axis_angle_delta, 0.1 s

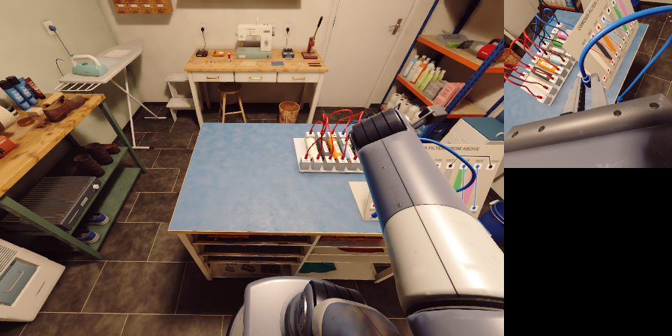R 363 -174 364, 48 -61 -63, -78 -62 1, 13. Base. Camera 19 155 692, 68 1 -74, 2 -100 0

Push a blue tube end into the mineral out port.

position: 0.0 0.0 0.0; gripper: 0.0
base: 0.0 0.0 0.0
